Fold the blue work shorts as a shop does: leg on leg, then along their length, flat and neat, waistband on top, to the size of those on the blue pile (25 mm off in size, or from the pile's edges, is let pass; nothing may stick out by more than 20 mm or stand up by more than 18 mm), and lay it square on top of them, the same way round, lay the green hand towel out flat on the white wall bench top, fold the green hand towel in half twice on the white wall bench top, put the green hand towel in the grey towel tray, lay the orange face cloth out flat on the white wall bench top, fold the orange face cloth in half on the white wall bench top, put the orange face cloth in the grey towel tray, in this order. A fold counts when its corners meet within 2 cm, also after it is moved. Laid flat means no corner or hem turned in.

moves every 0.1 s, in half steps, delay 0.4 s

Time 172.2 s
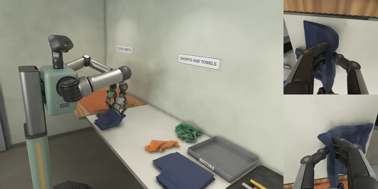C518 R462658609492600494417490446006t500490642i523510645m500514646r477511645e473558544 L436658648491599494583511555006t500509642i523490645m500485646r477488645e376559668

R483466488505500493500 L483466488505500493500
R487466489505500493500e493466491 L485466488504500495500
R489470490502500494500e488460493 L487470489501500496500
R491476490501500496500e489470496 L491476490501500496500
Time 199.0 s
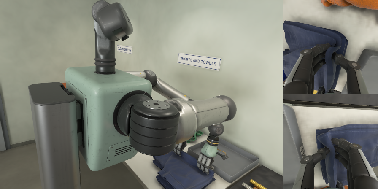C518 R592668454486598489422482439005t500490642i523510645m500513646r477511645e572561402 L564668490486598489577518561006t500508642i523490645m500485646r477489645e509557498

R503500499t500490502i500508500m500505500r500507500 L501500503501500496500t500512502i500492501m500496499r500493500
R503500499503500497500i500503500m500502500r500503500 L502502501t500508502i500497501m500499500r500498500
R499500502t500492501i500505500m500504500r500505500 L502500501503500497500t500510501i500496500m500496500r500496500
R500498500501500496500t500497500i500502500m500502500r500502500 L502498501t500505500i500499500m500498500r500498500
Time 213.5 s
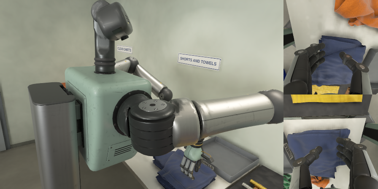C518 R565652428502600501420502441037t500469645i523523647m500523647r477523647e590545368 L535653481501600501581498559037t500531646i523477647m500477647r477477647e484543519

R499524497t500502500i500500499m500499500r500501500 L499522497t500490497i500505499m500504499r500504499
R498526499t500502500m500501500 L498524499t500498500i500501500m500499500r500499500
R498526499i500501500m500501500r500501500 L498526499i500499500m500498500r500498500
R499524497 L498524499
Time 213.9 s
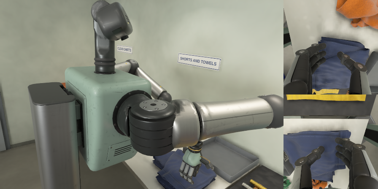C518 R564658427502600502421503439029t500475645i523521647m500521647r477521647e590550369 L534659481502600502579497561029t500526645i523479647m500479647r477479647e485547519

R499520497 L498518499
R498516499 L497514497
R498512499 L499510497
R499508497 L500506500
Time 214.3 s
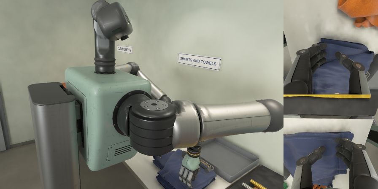C518 R563663427502600502421503438026t500477645i523520646m500521647r477521647e590553370 L534664481502600502579497561024t500521644i523481646m500480647r477480646e486550519

R499504497 L498504499
hold
hold
hold
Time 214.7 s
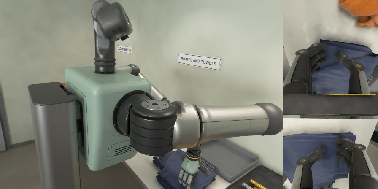C518 R563667427502600502421503439026t500477645i523521647m500521647r477521647e590555370 L534668481503600502579497561026t500522645i523479646m500479647r477479647e486553519

R498500499 L499500497
R498502499 L499502497
R498504499 L498504499
R499504497 L498506499
R499504497 L498506499
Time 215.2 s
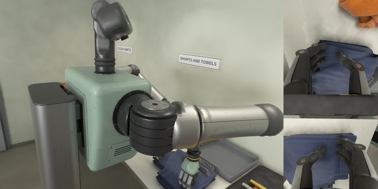C518 R564668427503600502421503439026t500477645i523521647m500521647r477521647e590556370 L534669481503600502579497561026t500522645i523479646m500479647r477479647e486553519

R500504500 L499504497
R500504500 L501504498
R498504499 L500504500
hold
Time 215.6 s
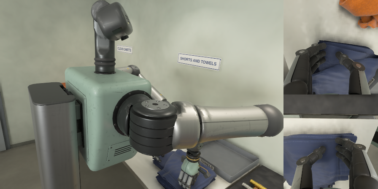C518 R563669427502600502421503439026t500477645i523521647m500521647r477521647e590557370 L534670481503600502579497561026t500522645i523479646m500479647r477479646e487554518

R499502497 L498502499
R499502497i500501500 L498504499
R498504499
hold
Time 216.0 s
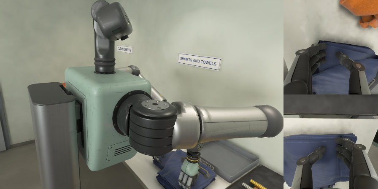C518 R563670427502600502421503439026t500477645i523521647m500521647r477521647e589557371 L534671481503600502579497561026t500522645i523479646m500479647r477479646e487555518

L500502500m500499500
R499502497
Rr500501500 L499502497
R498502499 L499504497
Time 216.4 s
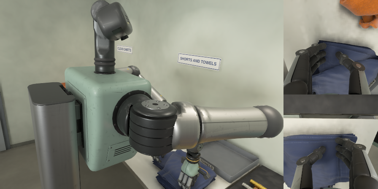C518 R564670427502600502421503439026t500477645i523521646m500521647r477521647e589558371 L534671481503600502579497561026t500522645i523479646m500479647r477479646e487555518

R498502499 Lr500499501
Lt500501499
R499502497
Rt500499500
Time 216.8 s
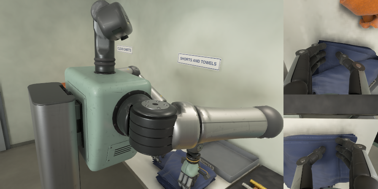C518 R564671427503600502421503439026t500477645i523521646m500521647r477521647e589558371 L534672481503600502579497561026t500522645i523479646m500479646r477479646e487555518

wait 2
R498498499i500501501 L498498499r500501500
R498492499 L498492499t500498500i500502500m500502500r500503500
R498484499 L498484499t500496499i500503499m500503499r500504499
R500478500 L500476500
R501470498 L501466498
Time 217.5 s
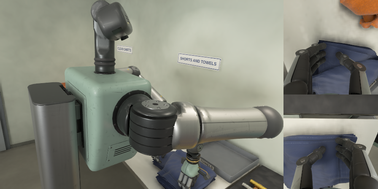C518 R564671427503600502421503439026t500477645i523521646m500521647r477521646e589558371 L535672481503600501579497561026t500523644i523479646m500479646r477479647e487556518

R499462497t500501500i500499499 L499460497t500502502i500498501m500498501r500496501
R498460499 L496458499t500503502i500497501r500496501
R500458500 L498456499
R499460497499502502500 L500458500
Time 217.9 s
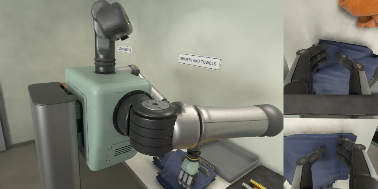C518 R564667427503600502421503439026t500477645i523522647m500521647r477521647e590556370 L535668481503600502579497561021t500520643i523482646m500481646r477483646e486554519

R502458501 L501458503499502502500
R506462502499502502500 L502460507
R509462503499504502500t500499500 L503462510500502500500
R511462504 L505462515500504500500
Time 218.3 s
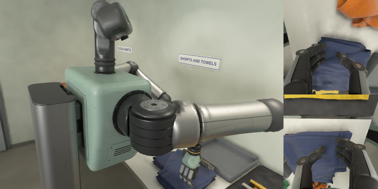C518 R564659427502600502421503439025t500478645i523521646m500521647r477521647e590551369 L535659481503600502579497561025t500522645i523479646m500480647r477480647e484549520

R513464505498504499500 L505462517499504502500e497472497
R518466509498504499500 L507462522
R520466509499504502500e498478499 L508466526499502502500
R524466511e496474501 L508466531499504502500
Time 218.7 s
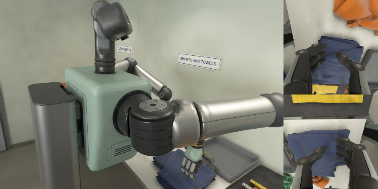C518 R565650428501600502420502440025t500478645i523521646m500521647r477521647e591546367 L535650483502600501580497559025t500523645i523479646m500480647r477479647e482543521

R524468511500504500500e498482499 L510468531
R524470511e497486503 L509470529500502500500
R524474509499502502500e494476506 L509474529502502501500
R521480507499502502500e493476508 L508480524501502503500
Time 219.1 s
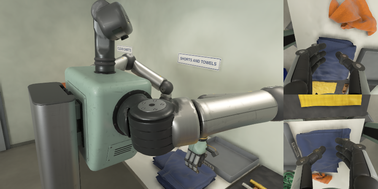C518 R571642430500600501418501443026t500477645i523521646m500521647r477521647e590540366 L538642490501600501582499557025t500523645i523479646m500480647r477479647e479536521

R517484506500502500500e492478510 L508484520
R511490504e495486509 L504488512500502500500
R506492502 L500494506
L499496502
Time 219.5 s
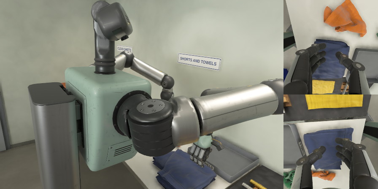C518 R576637432500600500417500444026t500477645i523521646m500521647r477521647e589536366 L540637496500600501583499556025t500523645i523479646m500480647r477479647e478534521

hold
R499500497
hold
hold
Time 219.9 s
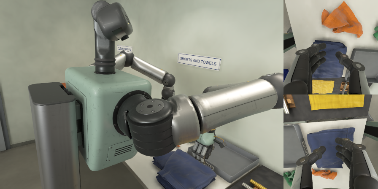C518 R578635433500600500417500445026t500477645i523521646m500521647r477521647e588533367 L541635498500600501583500555025t500523645i523479646m500480647r477479647e477533521

R499498497500502500500
B501502500
B503506500
B506513500
B510520500
B513528500
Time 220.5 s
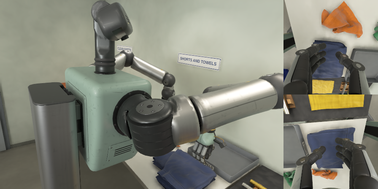C518 R578635433500600500416500445026t500477645i523521646m500521647r477521647e588533367 L541635499500600501583500555025t500523645i523479646m500480647r477479647e477533521

B516533500
B519539500
B521544500
B523549500
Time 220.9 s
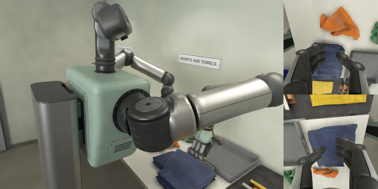C518 R577635440499600500416500445026t500477645i523521646m500521647r477521647e588533372 L540635505500600501583500555025t500523645i523479646m500480647r477479647e477533527

B526553500
B527556500
B529560500
B529562500
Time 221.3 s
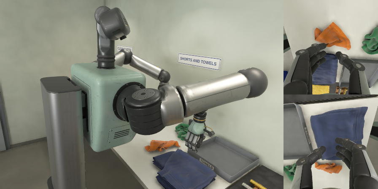C518 R574635460499600500416500445026t500477645i523521646m500521647r477521647e585533391 L537635525500600501583500555025t500523645i523479646m500480647r477479647e474533545

B531564500
B530563500
B530563500
B530563500
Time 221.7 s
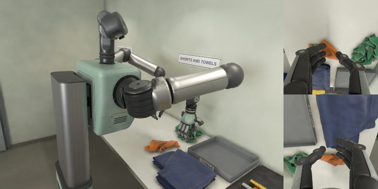C518 R571635488500600500416500445026t500477645i523521646m500521647r477521647e581533417 L533635553500600501583500555025t500523645i523479646m500480647r477479647e470533572

B529560500
B528559500
B527557500
B526553500
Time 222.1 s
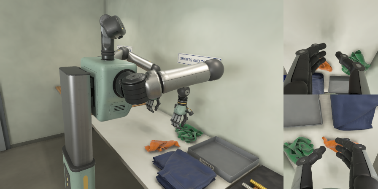C518 R566635519500600500416500445026t500477645i523521646m500521647r477521647e577533449 L529635584500600501583500555025t500523645i523479646m500480647r477479647e466533603

B523548500
B520542500
B518537500
B515531500
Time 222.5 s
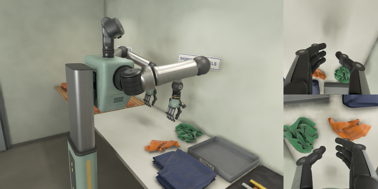C518 R562635547500600500416500445026t500477645i523521646m500521647r477521647e573533477 L525635612500600501583500555025t500523645i523479646m500480647r477479647e462533632

B512526500
L499498497 B509519500
B506512500
B503506500
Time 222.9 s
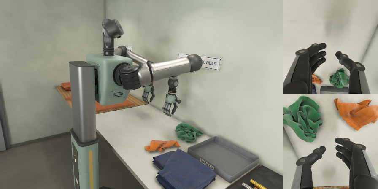C518 R559635567500600500416500445026t500477645i523521646m500521647r477521647e570533498 L522635633500600501583500555025t500523645i523479646m500480647r477479647e459533653

hold
hold
hold
hold
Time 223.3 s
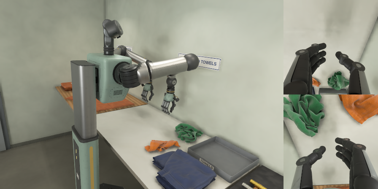C518 R558635576500600500416500445026t500477645i523521646m500521647r477521647e569533509 L521635641500600501583500555025t500523645i523479646m500480647r477479647e458533663

hold
R500498500500502500500t500497500i500504500m500503500r500503500
R505498498500504500500t500494500i500507500m500507500r500506500
R510498497500508500500t500494500i500507500r500506500
